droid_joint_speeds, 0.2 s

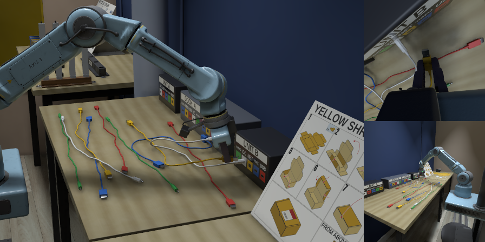R joints 20 48 -7 75 -4 49 -22, 679 -266 77, 25 -10 -96, -35 -94 1, 14. Torso joints 407. Base. Camera 126 -1444 608, 32 89 -32, 94 -34 0

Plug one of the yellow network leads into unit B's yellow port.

[0.18, 0.11, 0.28, -0.09, -0.06, -0.01, -0.55, 0.89, 0.000, 0.000, 0.000, 0.00]
